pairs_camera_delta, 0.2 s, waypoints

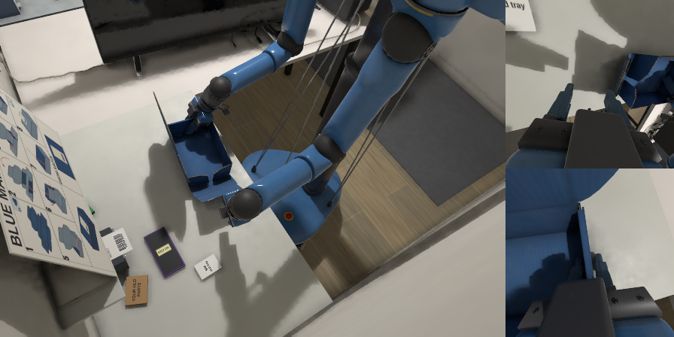R -242 -153 1296, -60 52 61, -41 -85 32, 22. L -72 130 1067, -25 19 95, -34 -94 9, 60. Base. Camera 1877, 11 -51 -85

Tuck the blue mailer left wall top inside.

R: position x=+0 y=+1 z=+6 rotation rx=-0.7 ry=-0.8 rz=+0.8 grip=-1 | L: position x=-9 y=+7 z=+30 rotation rx=+5.2 ry=-1.4 rz=+1.5 | base forward=+0 left=+0 turn_left=+0.0
